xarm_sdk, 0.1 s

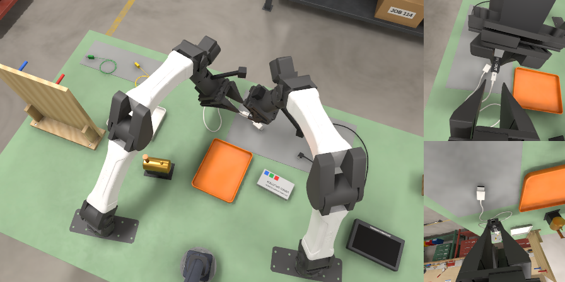R 452 -99 939, 14 53 -84, -97 25 0, 19. L 468 -35 967, -15 -63 -76, -97 24 0, 33. Camera -32 -44 1810, 40 7 -91, 18 -98 0
right.set_servo_cartesian([451.8, -99.0, 939.2, 179.9, 33.0, -104.8])
right.set_gripper_position(218)
left.set_servo_cartesian([468.0, -34.5, 966.8, -179.6, -40.4, -104.1])
left.set_gripper_position(377)

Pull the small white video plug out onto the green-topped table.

right.set_servo_cartesian([450.2, -94.4, 941.5, 180.0, 33.2, -104.3])
right.set_gripper_position(104)
left.set_servo_cartesian([467.8, -37.6, 967.3, -179.1, -41.2, -104.7])
